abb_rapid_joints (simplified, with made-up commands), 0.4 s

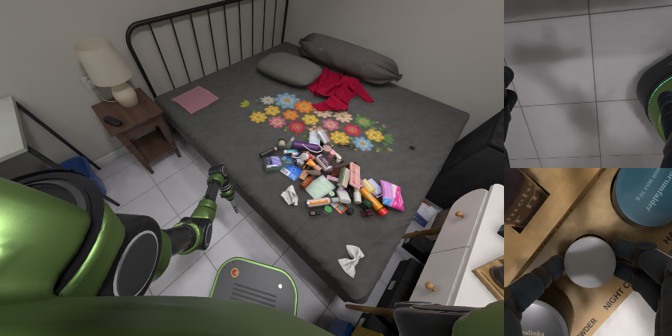R joints 76 26 92 27 -83 115, 261 -817 293, -8 -34 -94, -97 22 0, 41, tips 0 -29 145, 12 30 147, -12 29 147. L joints 10 13 63 24 -106 36, 483 246 -7, 5 0 -100, -69 -73 -3, 126, tips 0 75 145, 12 -74 147, -12 -74 147. Torso joints 453. Base. Camera 102 16 947, 55 14 -82, 25 -97 0
T_ROB_R: MoveAbsJ [75.7,26.4,91.8,27.0,-82.7,115.1], v10, fine, tool0;
T_ROB_R: g_MoveTo 41.2;
T_ROB_R: Set_thumb [0.0,-28.8,145.1];
T_ROB_R: Set_index [11.5,29.6,146.6];
T_ROB_R: Set_middle [-11.5,29.4,146.8];
T_ROB_L: MoveAbsJ [10.0,13.4,62.6,23.9,-105.9,36.2], v10, fine, tool0;
T_ROB_L: g_MoveTo 126.1;
T_ROB_L: Set_thumb [0.0,75.2,145.4];
T_ROB_L: Set_index [11.5,-74.1,146.5];
T_ROB_L: Set_middle [-11.5,-74.1,146.5];
Set_torso [452.6];
Set_base [0.0,0.0,0.0];

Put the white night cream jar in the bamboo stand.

T_ROB_R: MoveAbsJ [77.5,24.1,105.7,33.0,-90.4,107.5], v150, fine, tool0;
T_ROB_R: g_MoveTo 90.6;
T_ROB_R: Set_thumb [0.0,-58.5,145.8];
T_ROB_R: Set_index [11.5,57.5,146.5];
T_ROB_R: Set_middle [-11.5,57.3,146.7];
Set_base [0.0,-0.2,0.0];
